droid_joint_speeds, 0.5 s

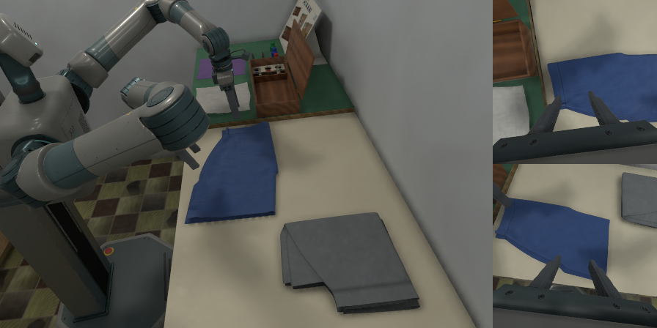R joints 115 22 -98 141 86 -87 127, 444 -74 150, 41 -5 -91, -14 -99 -1, 69. L joints 118 32 -113 105 -75 73 59, 613 149 152, 13 -2 -99, -14 -99 0, 67. Torso joints 569. Base. Camera 503 -943 810, 9 76 -64, 98 -19 -10

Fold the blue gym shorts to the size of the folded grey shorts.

[-0.07, -0.34, 0.01, -0.48, 0.07, 0.00, -0.15, 0.48, -0.12, -0.02, 0.04, -0.38, 0.13, 0.10, -0.35, 0.47, 0.000, 0.000, 0.000, 0.000]
